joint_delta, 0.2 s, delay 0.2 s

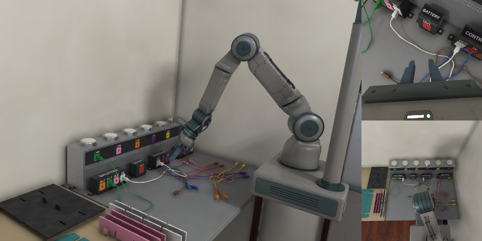R joints -26 38 -16 122 115 22 -131, 562 160 114, 42 31 -85, 59 -81 0, 30. Torso joints 586. Camera -154 1229 573, 53 -82 -22, -83 -55 8

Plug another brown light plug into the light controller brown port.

R489515525521370583382500
